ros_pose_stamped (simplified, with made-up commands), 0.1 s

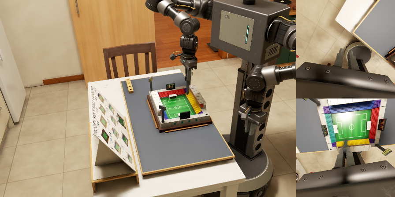R 393 -72 276, 0 -1 -100, -28 -96 1, 7. L 401 360 186, 0 0 -100, 1 -100 0, 15. Base. Camera 1333 978 1090, -45 -70 -56, -82 57 -6
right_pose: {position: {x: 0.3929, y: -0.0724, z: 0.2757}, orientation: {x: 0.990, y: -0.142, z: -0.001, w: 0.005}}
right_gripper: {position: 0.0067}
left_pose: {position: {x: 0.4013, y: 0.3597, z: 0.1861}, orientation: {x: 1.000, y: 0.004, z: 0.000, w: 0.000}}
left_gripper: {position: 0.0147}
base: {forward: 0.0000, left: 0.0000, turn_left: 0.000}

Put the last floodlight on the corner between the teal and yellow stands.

right_pose: {position: {x: 0.3817, y: -0.0102, z: 0.2626}, orientation: {x: 1.000, y: 0.010, z: 0.000, w: -0.001}}
right_gripper: {position: 0.0000}
left_pose: {position: {x: 0.4012, y: 0.3596, z: 0.1864}, orientation: {x: 1.000, y: 0.005, z: 0.000, w: 0.001}}
base: {forward: 0.0000, left: 0.0000, turn_left: 0.001}
